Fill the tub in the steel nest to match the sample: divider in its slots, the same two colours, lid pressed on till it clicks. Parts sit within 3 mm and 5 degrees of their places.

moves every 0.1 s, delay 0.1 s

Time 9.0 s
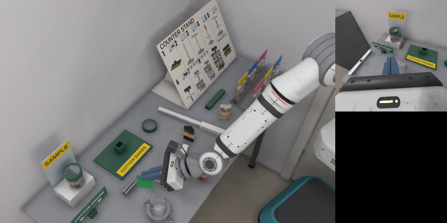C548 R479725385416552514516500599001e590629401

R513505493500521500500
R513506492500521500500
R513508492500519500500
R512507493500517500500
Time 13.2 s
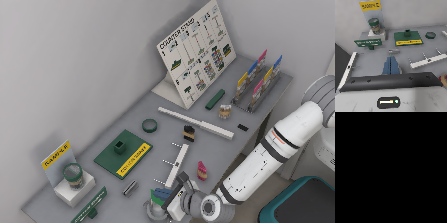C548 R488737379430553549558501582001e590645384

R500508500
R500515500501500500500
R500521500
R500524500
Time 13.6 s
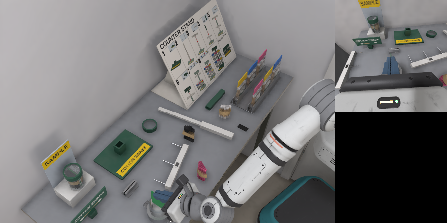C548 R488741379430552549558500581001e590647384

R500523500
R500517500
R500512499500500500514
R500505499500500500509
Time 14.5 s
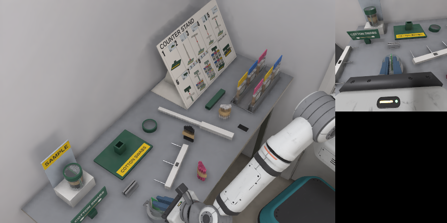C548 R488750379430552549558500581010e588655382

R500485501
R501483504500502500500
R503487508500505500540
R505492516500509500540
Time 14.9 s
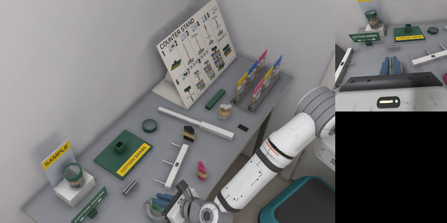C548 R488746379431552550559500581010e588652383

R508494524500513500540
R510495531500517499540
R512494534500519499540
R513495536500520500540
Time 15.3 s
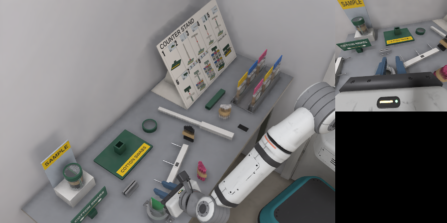C548 R491743388441553561572500570029e588650385

R513495536500521500500
R513496536499521499500
R513497535499520499500
R513498535500520500500
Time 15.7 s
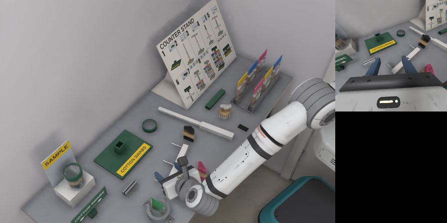C548 R497741403461554575589500546065e585651390

R514499534500520500500
R514499534499521500500
R513499534499521500500
R513501534500520500500
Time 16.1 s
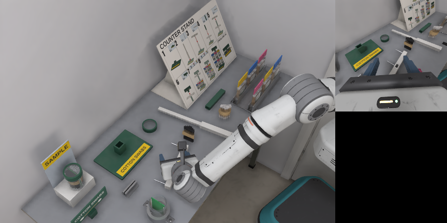C548 R502741418485555582598500518069e582654396

R513502534500520499500
R514503533499520500500
R513503532499520500500
R514504532500520500500
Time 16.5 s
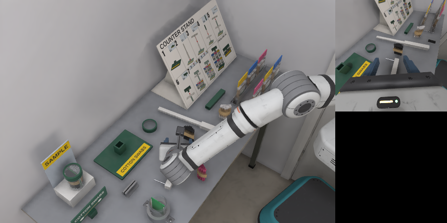C548 R508741432509556583599500489069e578658404

R513504532500520500500
R512504529500518500500
R510504525499516500500
R507503517499511500500
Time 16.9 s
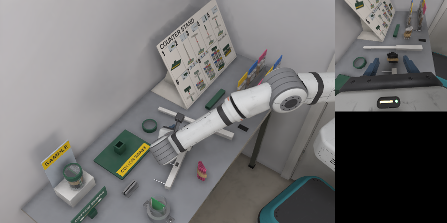C548 R513743445532556576592500462069e574664414

R504501511500507500500
R502500504
hold
R501500500500500500500
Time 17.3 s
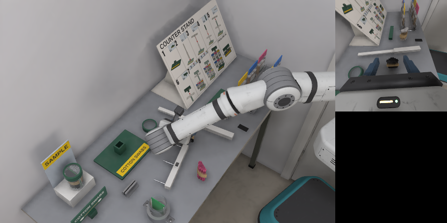C548 R515744450540557572587500451069e573668418

hold
R500500500500500500492
R500503501
R502507503
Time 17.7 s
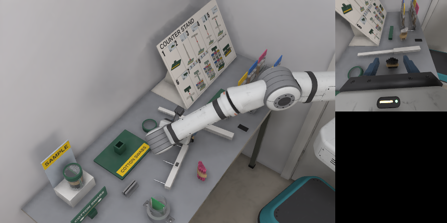C548 R515744450540557572587500451069e573668418

R504513505500501500500
R505517506
R504516505500501500500
R503511503500501500500
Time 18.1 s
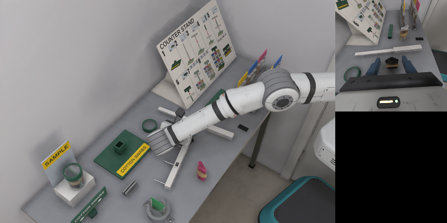C548 R517749452541557571587500450061e573670419

R501505502
hold
hold
R500499500500500500482
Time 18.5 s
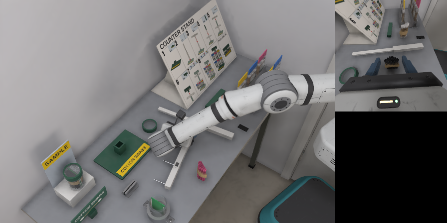C548 R517752453542557571586500449061e573672420

hold
hold
hold
hold
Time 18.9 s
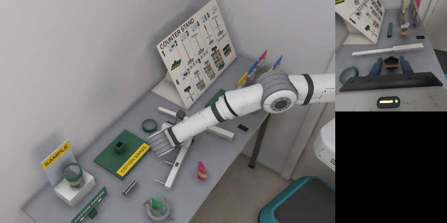C548 R517752453542557571586500449048e573672420

hold
R500500500500500500493
R500500500500500500504
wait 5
R501495499
R500489499
R499487498500497500500
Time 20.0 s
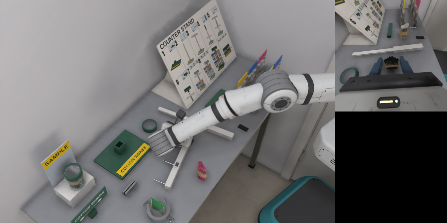C548 R517750453542556571586500449048e573672420

R498490496500494500500
R495491492500489500500
R493490490500485500500
R492489488500483500500
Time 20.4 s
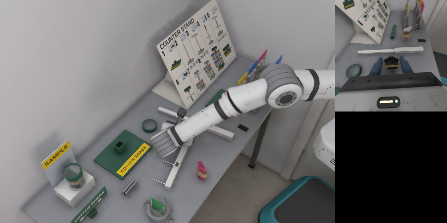C548 R516746451533557575591500460048e574665418

R492489487500481500500
R491490485500480500500
R491490485499480500500
R491490485499481500500
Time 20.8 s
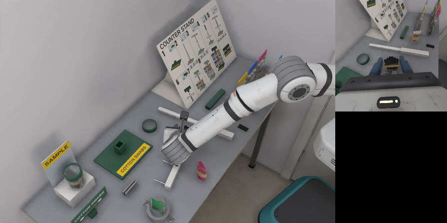C548 R512742445512556582599500486048e577653412

R491490486500481500500
R491491485500481501500
R491491485500480500500
R491491484500480500500
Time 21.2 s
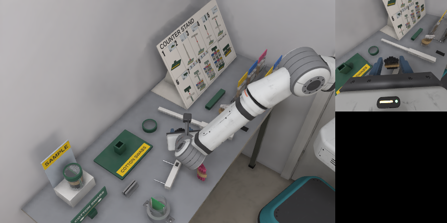C548 R508738439488557582599500514048e581643408

R491491484500481500500
R491492483499481500500
R491492483499480500500
R491492483500480500500
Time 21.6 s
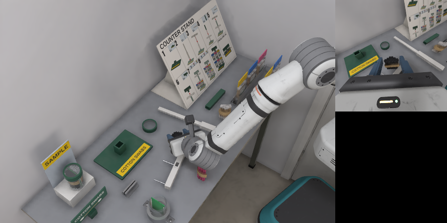C548 R504735432466557575591500541048e585635406

R491493483500481500500
R492494483500481500500
R492494483500480500500
R492494483500480500500
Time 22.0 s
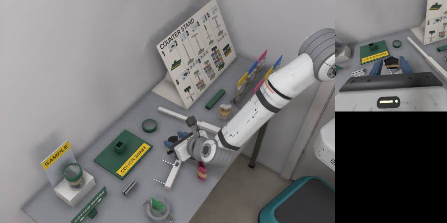C548 R501732425446557562576500565048e589628405

R492494482500480500500
R493495482499481500500
R493495482499481500500
R492496482500480500500
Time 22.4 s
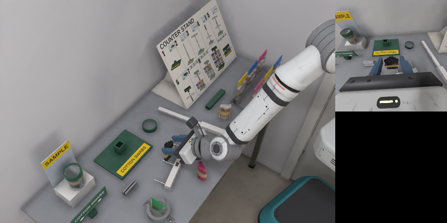C548 R498729417431557545554500584048e592623406

R493496481500480500500
R493496481500480500500
R494497481499480500500
R494498481499480500500
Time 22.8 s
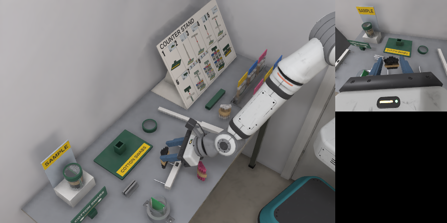C548 R495728409421557524528499596048e594620409

R494498481500481500500
R494497481500481500500
R494497480500480501500
R495498481499480501500
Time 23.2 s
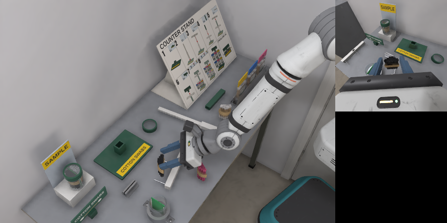C548 R492727401418557501501500600048e594619412

R495499481499480500500
R495500480500480500500
R496500481500480500500
R496500481500479500500
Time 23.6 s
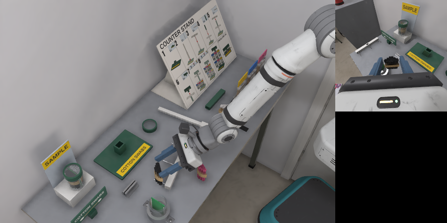C548 R490727393421557478473500596048e593619416

R497500481500479500500
R497501481500480500500
R498501480500480500500
R498501481500480500500
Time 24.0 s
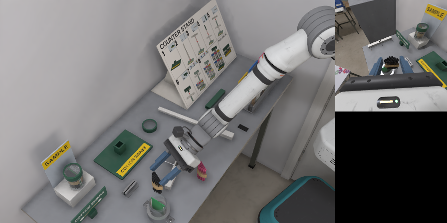C548 R489727385430557456447500585048e590623419

R498502482500480500500
R498501484500482500500
R499502485500484500500
R500502489500488500500
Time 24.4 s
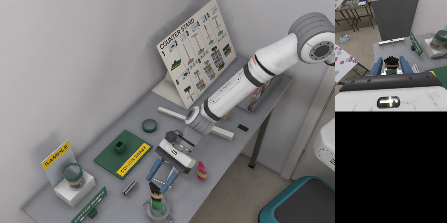C548 R488728378444557440426500567048e586628421

R500504493500492500500
R500504497499496500500
R500505499
R500503500
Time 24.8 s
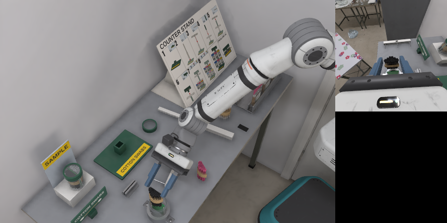C548 R488730376451557434420500560048e584632421

hold
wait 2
R500501500501500500500
R500503500
R500504500
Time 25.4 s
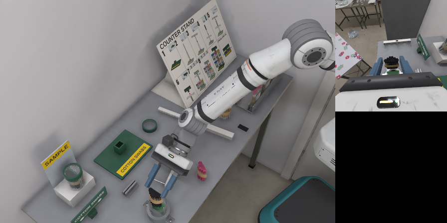C548 R488730376451557434420500560048e583633421

R500505500
R500506500501499501500
R500506500
R500506500500500500500
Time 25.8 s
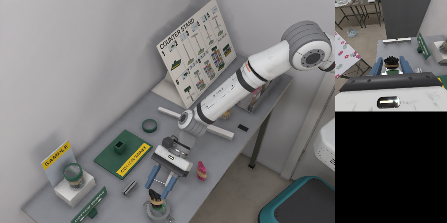C548 R488732376451557434419499559048e583634421

R500505500
R501504500
hold
hold
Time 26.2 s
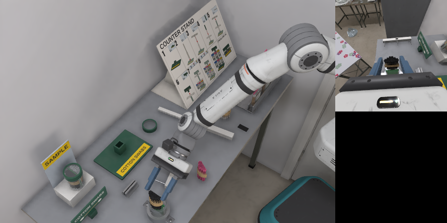C548 R488735376451557434419499559048e582636421

hold
R500503500
R500507500
R500514500
R500520500
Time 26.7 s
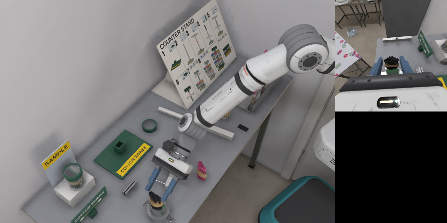C548 R488736376451557434419499559048e582637421

R500523501
R500521501
R500516500
R500511500500500500514
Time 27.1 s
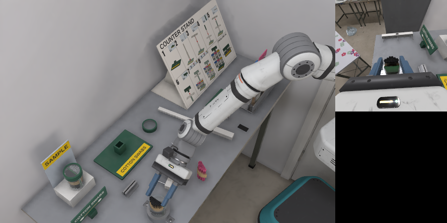C548 R488745376451557434419499559048e579643421

R500505500500500500509
hold
hold
R500500500
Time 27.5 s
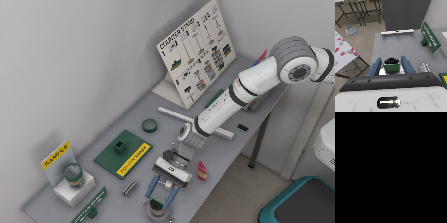C548 R488748376451557434419499559057e578645421

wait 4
R500493500
R501486500
R502483502500502500500
R503487505500504500512
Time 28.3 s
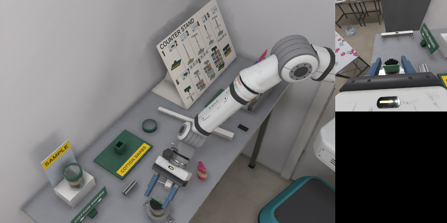C548 R488745376451557434419499559057e579643421

R505491511500508500500
R508495517500512500500
R511495523500515500500
R513496526500518500500
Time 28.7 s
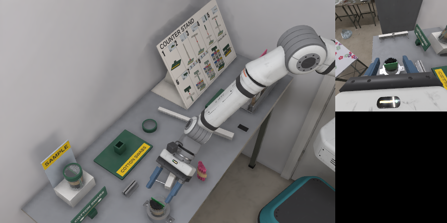C548 R490741380444557440426499568069e582636421

R514496528501519500500
R515496528501519499500
R515496529500520499500
R515496530500520500500
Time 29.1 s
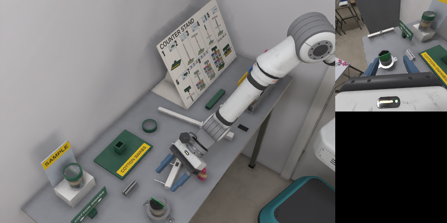C548 R495739391431558457446499584069e586627422

R516497529501520500500
R515497529501520500500
R516497529500520500500
R516497529500520500500
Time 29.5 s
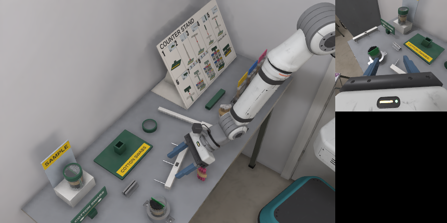C548 R502738404421558478473499596069e590621421

R516498528500520500500
R516498528500519500500
R516499529500519500500
R516499530500520500500
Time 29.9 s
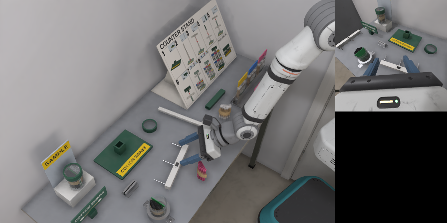C548 R509737416419558501500499600069e593618420

R517499529500520500500
R518499529500520500500
R518500529500520500500
R518501528500520500500
